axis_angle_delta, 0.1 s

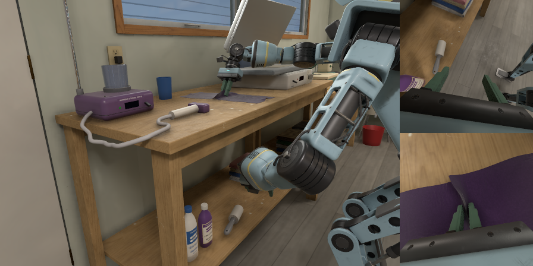R 694 -16 877, 2 50 -87, 100 -3 0, 13. L 417 155 530, 14 -62 -77, -98 -20 -1, 78. Camera -20 1036 1064, 61 -74 -28, -78 -63 -4

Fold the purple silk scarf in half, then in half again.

right position: 0.0 -0.1 -0.4; gripper: 0.9
left position: 0.0 0.0 0.0
